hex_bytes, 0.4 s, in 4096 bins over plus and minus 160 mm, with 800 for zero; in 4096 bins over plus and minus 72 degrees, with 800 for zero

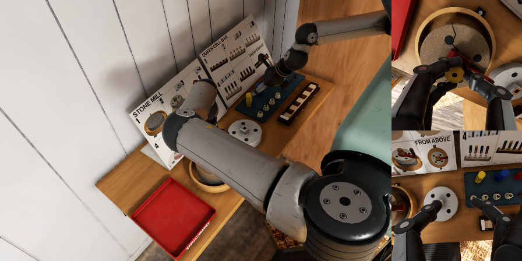R 152 799 908, -43 82 38, 66 0 75, 49, tips 0 -34 145, 23 103 129, 0 32 147, -23 103 129. L -53 906 690, 0 100 0, 23 0 97, 26, tips 0 19 143, 23 -1 143, 0 -25 147, -23 -5 144. Base. Camera 1038, -10 74 66, 99 13 0

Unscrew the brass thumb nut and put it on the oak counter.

8008028058008008009C38008008008008008008008008008008008008127F47F87FF8012AEE9C8007F28048007EA8198008427E88007F980A800800800
